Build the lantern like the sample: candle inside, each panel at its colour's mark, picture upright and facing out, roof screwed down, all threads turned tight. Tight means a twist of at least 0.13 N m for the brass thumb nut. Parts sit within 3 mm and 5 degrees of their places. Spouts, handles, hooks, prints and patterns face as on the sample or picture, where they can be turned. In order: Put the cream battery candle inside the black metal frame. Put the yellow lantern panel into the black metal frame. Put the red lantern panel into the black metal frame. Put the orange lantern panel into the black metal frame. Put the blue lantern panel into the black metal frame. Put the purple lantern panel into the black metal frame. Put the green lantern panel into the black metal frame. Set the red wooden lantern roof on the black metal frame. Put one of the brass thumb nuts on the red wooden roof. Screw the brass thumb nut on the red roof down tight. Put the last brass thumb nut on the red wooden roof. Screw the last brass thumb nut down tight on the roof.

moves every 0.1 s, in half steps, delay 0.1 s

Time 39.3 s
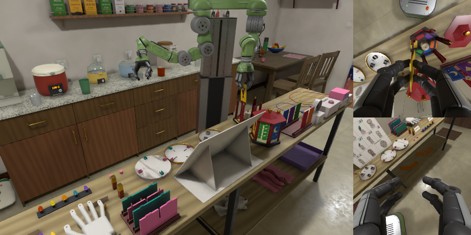C528 R445608597504571429402515509045t518470647i518530647m482530647r482470647e513592657 L600617571502599486598502522000t518506646i518493646m482494646r482507645e626583646

L504516505i501519490m501518490r501483491
Li501519491m501518491r501483492
hold
hold
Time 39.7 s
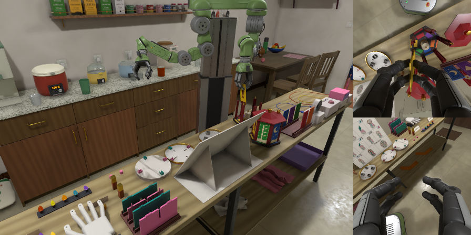C528 R445608597504571429402515509045t518470647i518530647m482530647r482470647e513592657 L600618572502599484598501522000t518506646i518493646m482494646r482507645e626584648

L506502499i501519490m501518491r501483492
L506490499
L506470499
L506452502e497474493
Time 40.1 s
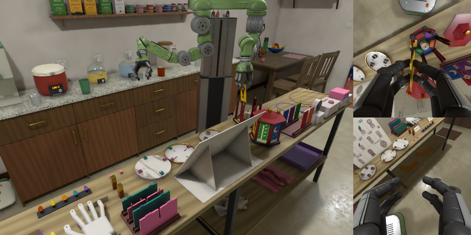C528 R446608597504571430402515509045t518470647i518530647m482530647r482470647e513592657 L600616571503599485598501522000t518506646i518493646m482494646r482507645e626583648

L516458509e504486498
L531474512e511500505
L543490516e515508510
L547496514
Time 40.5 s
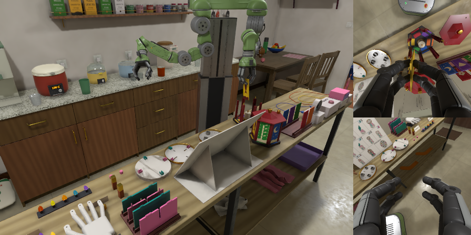C528 R445608597504571430402515509045t518470647i518530647m482530647r482470647e513592657 L606609573502599484598501522000t518506646i518493646m482494646r482507645e628581648

L533500509
L517500504
hold
hold
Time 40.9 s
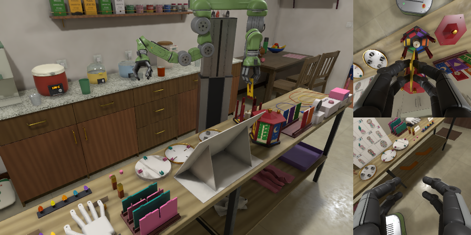C528 R446608597504571430402515509045t518470647i518530647m482530647r482470647e513592657 L610609574502599485598501522000t518506646i518493646m482494646r482507645e629581649

hold
hold
L491500499504500501500
L476502493510500503500
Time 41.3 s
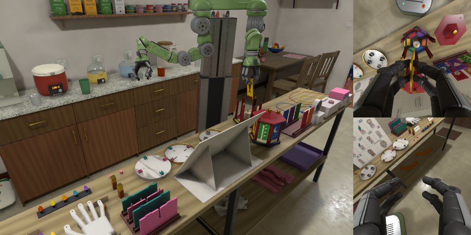C528 R445608597504571430402515509045t518470647i518530647m482530647r482470647e513592657 L609609574502599486598501522000t518506646i518493646m482494646r482507645e629581649

L460504487518500506500
L454510482520500507500
L468522487515502503500
L487530494508502503500
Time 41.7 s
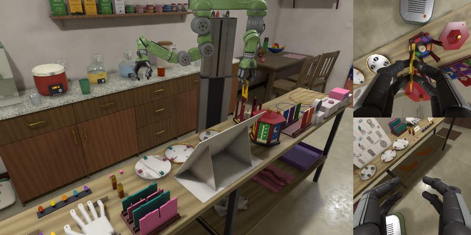C528 R445608596504571430402515509045t518470647i518530647m482530647r482470647e513592657 L601612570500600499598501522000t518506646i518493646m482494646r482507645e625575640

L502524501503500502500i501519490m501518491r501483492
L505510503
Li501519490m501518491r501483492
Li501519490m501518491r501483492
